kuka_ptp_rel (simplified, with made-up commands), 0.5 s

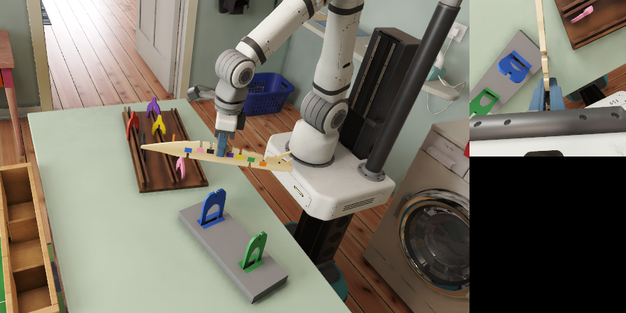R joints -10 6 124 0 50 39, 440 66 194, 0 0 -100, -49 -87 0, 6. Torso joints 440. Camera 876 767 770, -46 -67 -58, -87 46 16

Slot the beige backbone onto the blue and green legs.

PTP_REL {A1 -7.70, A2 2.41, A3 -3.93, A4 -0.17, A5 1.42, A6 28.49}
GRIP(0.0)
